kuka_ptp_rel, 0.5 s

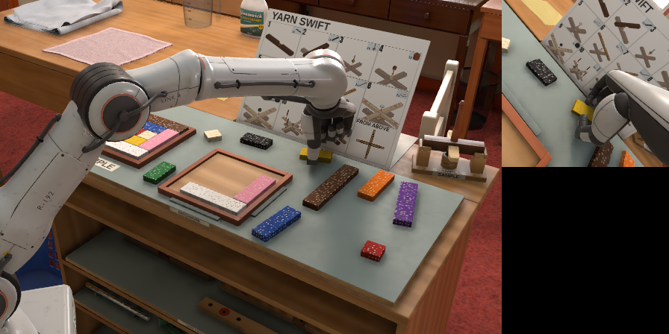R joints -16 38 63 16 62 -76, 758 318 877, 2 2 -100, 50 87 3, 15, tips 24 40 154, 25 90 157, 9 62 98, -14 58 87, -31 57 78. Torso joints 332. Base. Camera 287 -770 1563, 24 82 -52, 96 -27 1

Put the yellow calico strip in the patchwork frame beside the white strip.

PTP_REL {A1 0.01, A2 -6.05, A3 4.17, A4 -1.79, A5 1.11, A6 2.58}
GRIP(0.3)
SET_thumb({thumb_x 1.2, thumb_y 3.9, thumb_z -1.2})
SET_index({index_x 0.9, index_y -3.7, index_z -1.1})
SET_middle({middle_x 0.0, middle_y 1.0, middle_z -3.0})
SET_ring({ring_x -1.1, ring_y 1.0, ring_z -3.1})
SET_little({little_x -0.4, little_y 1.9, little_z -3.0})
